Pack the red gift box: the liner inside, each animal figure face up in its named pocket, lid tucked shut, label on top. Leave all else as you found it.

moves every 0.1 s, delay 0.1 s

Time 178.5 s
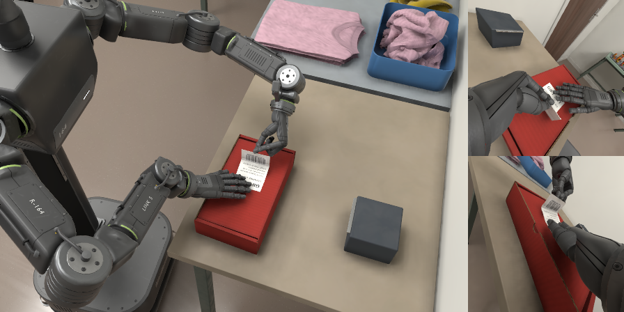C552 R490736403517598506594482530025t547587562i522621580m504629585r485622582l466605570e436674325 L516716425420543458442464573000t508461603i517462604m505463562r492466555l482467550e477684505

L500499503500499500500
Ri500499501r500500499 L502499509500497500500
L504499515500495500500
Rr500499500 L505499519499494500500
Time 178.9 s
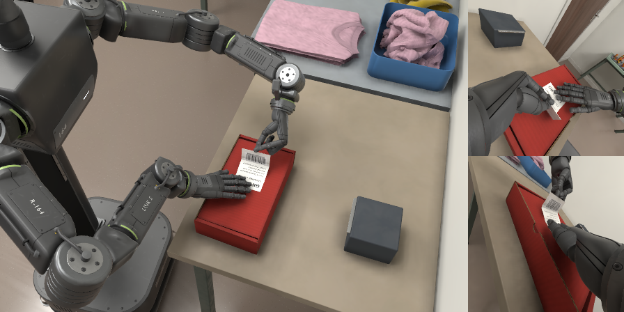C552 R490736403517598506594482530025t547587562i522621581m504629585r485622582l466605570e436674325 L517716427421543456441464572000t508462603i517462604m505463562r492466555l482467550e477684505

Rm502489511 L505498521499493500500
Rr500500501 L506496523500492501500
L507493526500490501500e492493523
L508489530500488502500
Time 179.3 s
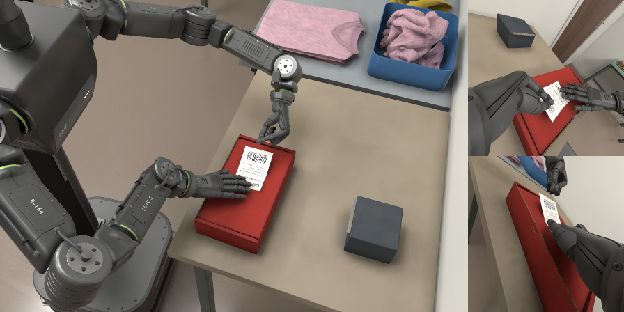C552 R490736403517598506594482530025t547587562i522620581m504629585r485622582l466605570e436674325 L519715433425542450435464567000t508462603i517462604m505463562r492466555l482467550e475684511

Rm501489511 L508484535500485502500
L508477539500481503500
Rm501488511r500500499 L508473541501479503500
L507472539501479503500
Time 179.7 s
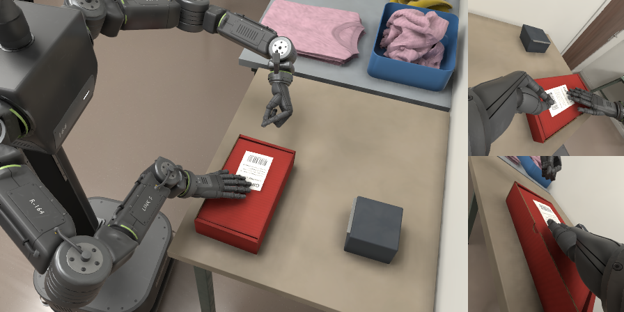C552 R490736403517598506594482530025t547587562i522620581m504629585r485622582l466605570e436674325 L522710445434540437425462554000t508462603i517461604m505463562r492466555l482467550e470680522

Rr501500500 L505476532501483502500
L502485519500490502500
hold
Rm502489511
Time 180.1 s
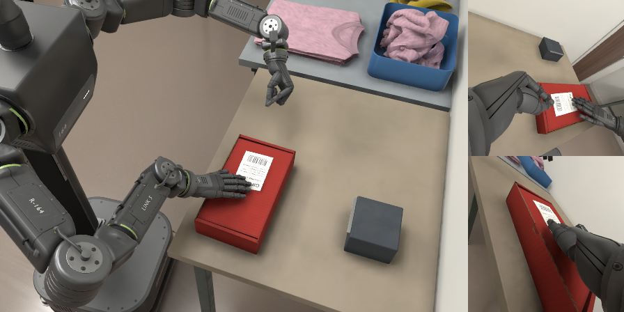C552 R490736403517598505594482530025t547587562i522620581m503629585r486622582l466605570e436674325 L524703454445539426417459539000t508462603i517461604m505463562r492466555l482467550e463675533

Rr499500500
hold
hold
Rm502488511
hold
hold
R498503499
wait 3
L500499499
hold
hold
